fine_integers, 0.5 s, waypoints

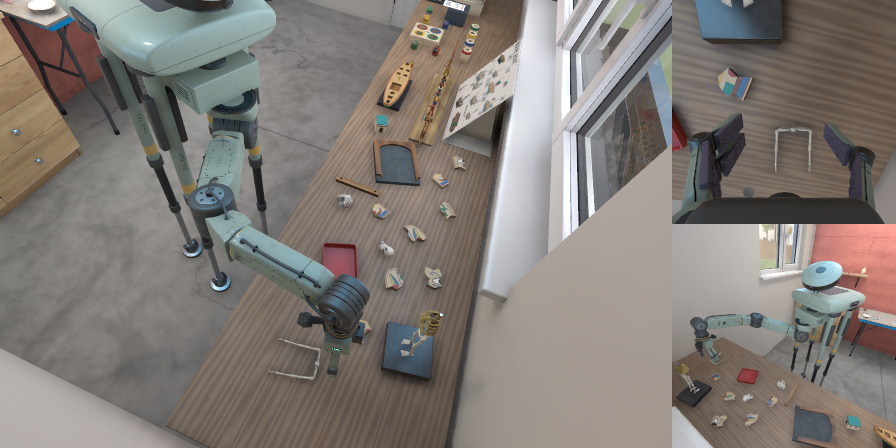R 850 -223 862, 6 2 -100, 52 -86 1, 98. Base. Camera 955 -462 1682, -34 48 -81, 73 68 10
84986,-22316,86202,-30212,-8441,-968,9784,0,0,0

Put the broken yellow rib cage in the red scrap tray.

91599,-12007,100757,-27423,-7697,-8773,7582,-22,12,1
